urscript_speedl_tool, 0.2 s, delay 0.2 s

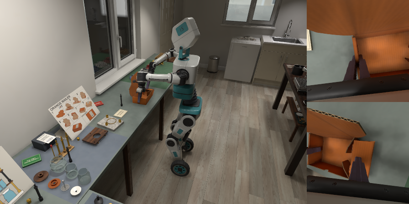R -59 994 1983, -24 93 -29, 28 35 89, 0. L -134 1029 1757, -15 99 4, 30 1 95, 9. Base. Camera 1064, 1 51 86, 100 -1 0

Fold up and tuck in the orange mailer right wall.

speedl(in_tool([0.005, 0.058, -0.037, 0.01, -0.07, -0.01]), a=5) # right
rq_move(255) # right
speedl(in_tool([0.000, 0.000, 0.000, 0.00, 0.00, 0.00]), a=5) # left
rq_move(255) # left
set_base([0.000, 0.000, 0.00])
